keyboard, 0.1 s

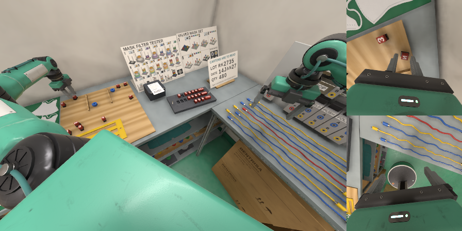R 374 331 293, 0 100 0, 87 0 -49, 110. L -677 513 593, 0 100 -1, -2 1 100, 35. Base. Head 29 51. Camera 563, 0 78 63, 100 0 0

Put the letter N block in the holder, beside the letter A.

L> f3 w1
